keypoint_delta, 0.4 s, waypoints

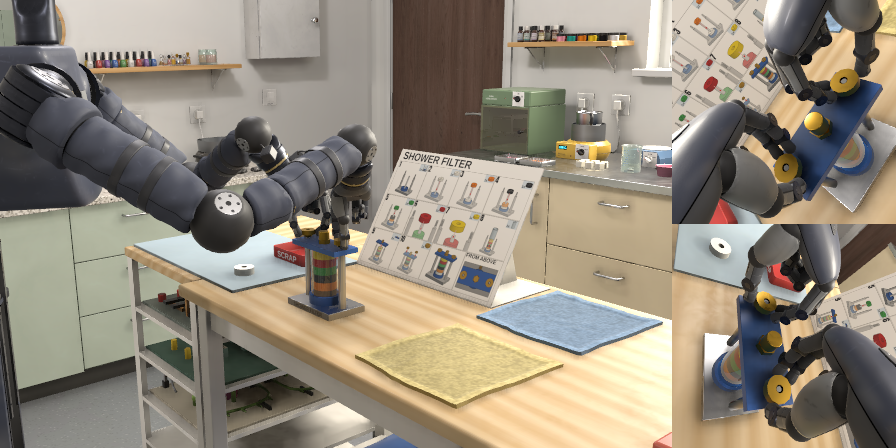R 7 368 1431, 0 100 0, -10 0 100, 26, tips 14 26 124, 23 68 125, 6 67 124, -9 40 61, -21 40 55. L -62 368 1517, -1 100 0, -98 -1 -19, 27, tips 17 -26 124, 23 -67 125, 6 -69 125, -9 -41 60, -21 -40 54. Base. Camera 1370, 0 23 97, 100 2 0

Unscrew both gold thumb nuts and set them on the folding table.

R498499501459500510541500488t500500500i501502501m500501500r500500502l500499502 L497499500509501544495500459t497499500i500497501m500499501r500500502l500501502 B500500500
